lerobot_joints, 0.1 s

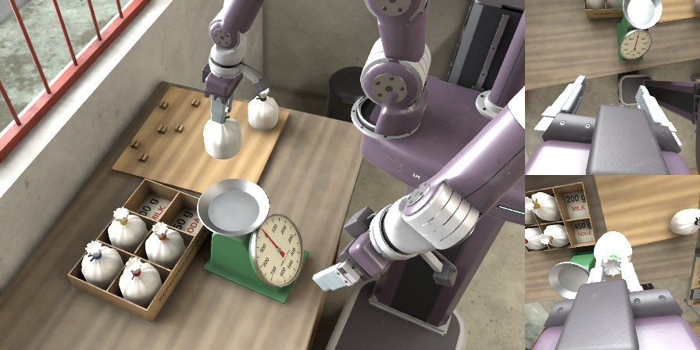R joints 85 9 39 105 0 18 0, 94 -542 1098, 1 -15 -99, -99 -10 0, 30. L joints -33 31 4 98 39 44 -97, 391 -148 1198, -10 -46 -88, -98 21 0, 94. Torso joints 884. Base. Camera 819 -62 1862, -59 -31 -75, -46 89 -1
{"right_j1.pos": 84.6, "right_j2.pos": 8.6, "right_j3.pos": 39.2, "right_j4.pos": 105.3, "right_j5.pos": -0.1, "right_j6.pos": 18.1, "right_j7.pos": -0.3, "right_grip.pos": 32, "left_j1.pos": -33.4, "left_j2.pos": 30.6, "left_j3.pos": 4.3, "left_j4.pos": 97.9, "left_j5.pos": 39.5, "left_j6.pos": 43.7, "left_j7.pos": -97.1, "left_grip.pos": 100, "t1.pos": 884.4, "forward.pos": 0.0, "left.pos": 0.0, "turn_left.pos": 0.0}

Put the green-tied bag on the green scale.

{"right_j1.pos": 76.5, "right_j2.pos": 2.5, "right_j3.pos": 38.2, "right_j4.pos": 110.5, "right_j5.pos": 1.1, "right_j6.pos": 20.5, "right_j7.pos": -2.0, "right_grip.pos": 21, "left_j1.pos": -33.4, "left_j2.pos": 30.6, "left_j3.pos": 4.4, "left_j4.pos": 97.9, "left_j5.pos": 39.6, "left_j6.pos": 43.6, "left_j7.pos": -97.2, "left_grip.pos": 100, "t1.pos": 884.5, "forward.pos": 0.0, "left.pos": 0.0, "turn_left.pos": 0.0}
